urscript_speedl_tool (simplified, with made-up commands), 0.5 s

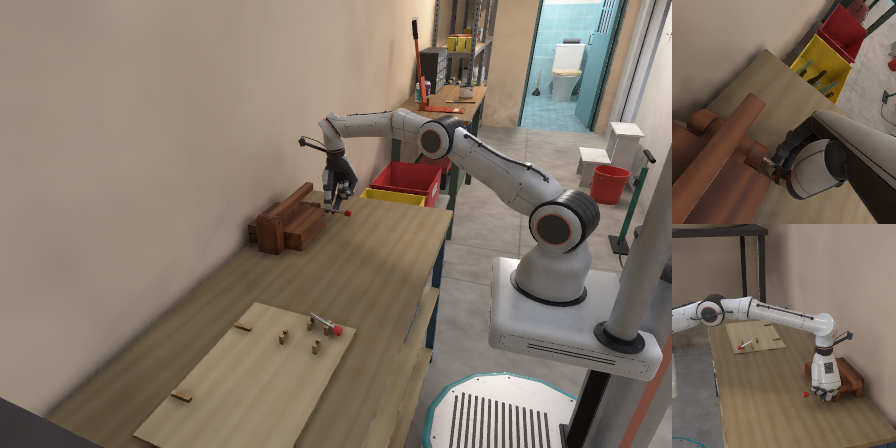R -38 651 1360, -19 87 -46, 36 50 79, 3, tips 22 54 176, 35 78 178, 10 79 178, -15 61 80, -31 59 72. Base. Camera 710, -1 47 88, 100 3 0

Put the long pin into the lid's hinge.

speedl(in_tool([0.000, 0.001, 0.002, 0.00, 0.00, 0.00]), a=5)
rq_move(243)
set_thumb([-0.010, -0.072, 0.029])
set_index([0.011, 0.039, 0.014])
set_middle([0.004, 0.036, 0.017])
set_ring([0.000, 0.000, 0.000])
set_little([0.000, 0.000, 0.000])
set_base([0.000, 0.000, 0.000])
